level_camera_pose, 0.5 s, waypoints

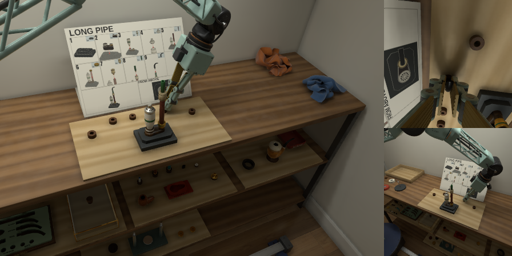R -26 685 880, -38 91 -17, 42 0 -91, 11. Camera 732, 6 67 74, 100 -9 0
R494671470462591483542500409011

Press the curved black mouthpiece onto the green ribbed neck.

R494636463463591482542500409000
